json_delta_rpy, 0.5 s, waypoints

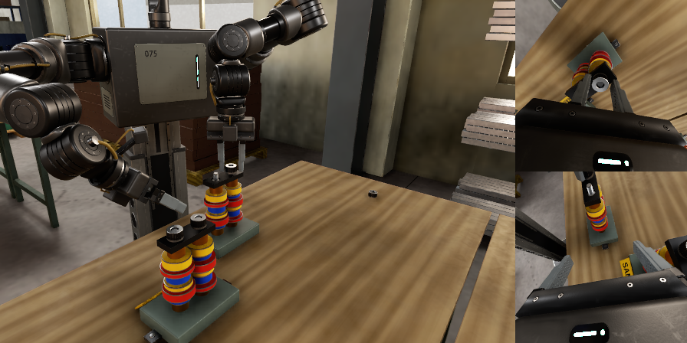R 518 -194 187, -22 71 -67, 96 29 0, 110. L 456 11 197, 0 0 -100, 56 83 1, 36. Base. Camera 1176 -405 518, -76 52 -37, 56 83 2

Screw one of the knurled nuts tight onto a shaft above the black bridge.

{"right": {"position": {"x": -0.4, "y": 0.0, "z": 0.0}}, "left": {"position": {"x": -1.0, "y": -0.7, "z": -0.1}, "rotation": {"roll": 0.0, "pitch": 0.0, "yaw": 4.6}, "grip": 0.00}}
